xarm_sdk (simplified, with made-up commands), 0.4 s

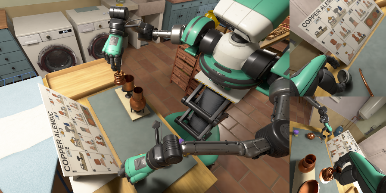R 523 -308 280, 1 0 -100, 80 60 0, 6, tips 16 36 124, 23 56 125, 7 57 126, -10 43 56, -22 42 51. L 705 43 87, 0 -1 -100, -87 50 0, 54, tips 15 -12 125, 24 -81 125, 6 -81 125, -10 -40 66, -21 -39 59. Camera 818 180 694, -48 -49 -73, -75 66 5
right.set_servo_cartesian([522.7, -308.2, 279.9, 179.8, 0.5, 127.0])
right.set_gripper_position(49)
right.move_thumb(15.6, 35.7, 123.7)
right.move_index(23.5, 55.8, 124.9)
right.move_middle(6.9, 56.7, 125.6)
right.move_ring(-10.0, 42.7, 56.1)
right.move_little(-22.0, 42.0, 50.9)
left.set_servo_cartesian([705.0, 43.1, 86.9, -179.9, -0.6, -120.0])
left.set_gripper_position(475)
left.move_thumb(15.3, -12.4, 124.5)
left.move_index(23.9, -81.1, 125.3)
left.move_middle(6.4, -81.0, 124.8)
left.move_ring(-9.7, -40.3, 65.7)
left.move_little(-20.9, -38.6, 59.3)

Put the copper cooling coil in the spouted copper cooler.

right.set_servo_cartesian([461.8, -327.4, 272.5, 179.9, 0.0, 153.6])
right.set_gripper_position(0)
right.move_thumb(15.6, 53.1, 117.2)
right.move_index(21.6, 47.7, 121.8)
right.move_middle(5.8, 46.1, 120.1)
right.move_ring(-9.9, 42.3, 56.0)
right.move_little(-21.6, 41.9, 50.7)
left.set_servo_cartesian([704.9, 43.0, 87.1, -179.9, -0.6, -120.0])
left.set_gripper_position(476)
left.move_thumb(15.4, -12.4, 124.6)
left.move_index(23.8, -81.3, 125.3)
left.move_middle(6.1, -81.6, 125.1)
left.move_ring(-9.8, -40.6, 66.4)
left.move_little(-20.6, -38.6, 59.3)
